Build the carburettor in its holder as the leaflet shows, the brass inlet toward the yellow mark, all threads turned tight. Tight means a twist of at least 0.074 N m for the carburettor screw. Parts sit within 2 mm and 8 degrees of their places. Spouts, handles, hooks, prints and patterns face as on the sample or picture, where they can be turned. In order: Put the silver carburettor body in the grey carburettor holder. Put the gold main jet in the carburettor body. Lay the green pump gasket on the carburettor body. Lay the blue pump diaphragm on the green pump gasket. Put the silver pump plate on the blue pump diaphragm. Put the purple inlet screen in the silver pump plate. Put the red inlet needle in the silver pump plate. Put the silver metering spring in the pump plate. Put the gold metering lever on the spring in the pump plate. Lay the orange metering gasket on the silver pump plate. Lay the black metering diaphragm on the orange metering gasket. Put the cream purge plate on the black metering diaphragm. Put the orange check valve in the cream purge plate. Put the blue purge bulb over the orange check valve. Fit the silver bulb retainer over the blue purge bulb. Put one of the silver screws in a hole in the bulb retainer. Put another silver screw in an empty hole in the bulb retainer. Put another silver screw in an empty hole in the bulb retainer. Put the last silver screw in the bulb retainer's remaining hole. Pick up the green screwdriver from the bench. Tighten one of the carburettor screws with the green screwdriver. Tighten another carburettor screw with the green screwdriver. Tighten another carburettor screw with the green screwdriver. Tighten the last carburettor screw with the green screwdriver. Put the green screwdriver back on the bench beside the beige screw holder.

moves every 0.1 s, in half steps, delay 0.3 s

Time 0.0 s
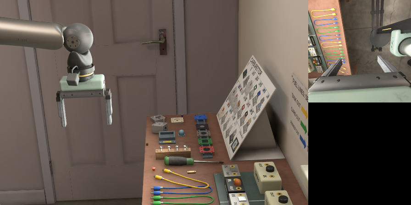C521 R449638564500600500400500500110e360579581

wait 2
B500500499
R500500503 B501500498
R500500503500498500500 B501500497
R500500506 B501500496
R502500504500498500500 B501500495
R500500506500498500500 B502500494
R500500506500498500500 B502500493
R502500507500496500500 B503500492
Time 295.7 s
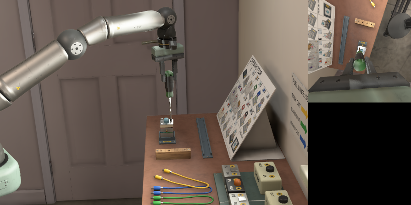C521 R507655702501600500402501480033e428605658

R499506504502614501500
R499506504502614501500
R499506504502614501500
R501506504502614501500
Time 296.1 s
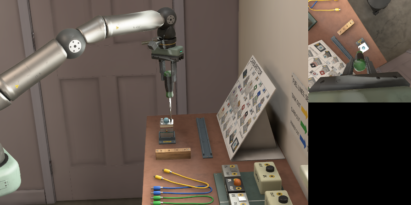C521 R506655702500600500421500562033e427605660

R502506505502612501500
R502506505500612500500
R502506505500614500500
R503506503502614501500
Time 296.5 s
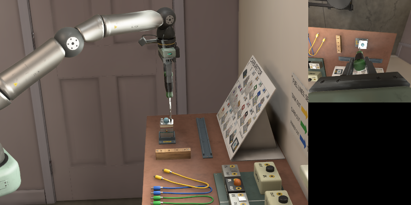C521 R506656703500600501496499600033e425605662

R503506503502614501500
R503506503500614500500
R503506503500614500500
R504506501500606500500
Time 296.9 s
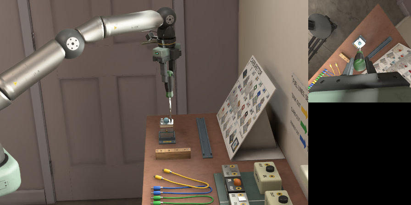C521 R506656703500600501573499569033e425606664

R502506501500566500500
R502506501500524500500
hold
hold
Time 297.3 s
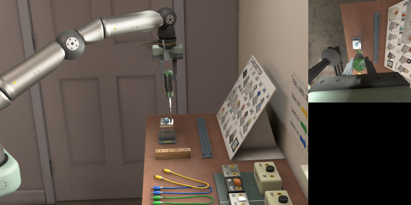C521 R507656704501600501600499501033e425608665

R500492500500484500500
R500482500501460498500
R498486499501428498500
R496498501500400500500
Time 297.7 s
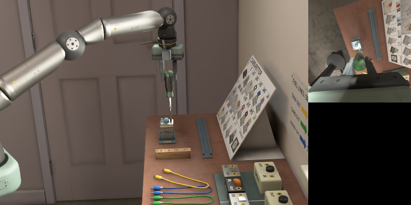C521 R507656704500600501598500482033e425608665

R498504499498386499500
R498500499498384499500
R496496499500384500500
R499498497500384500500
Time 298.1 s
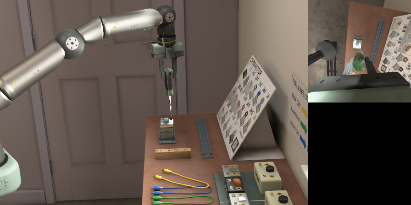C521 R506654704501600501597499523033e425607664

R499498497500384500500
R499500497498384499500
R501500496498384499500
R501498498500384500500
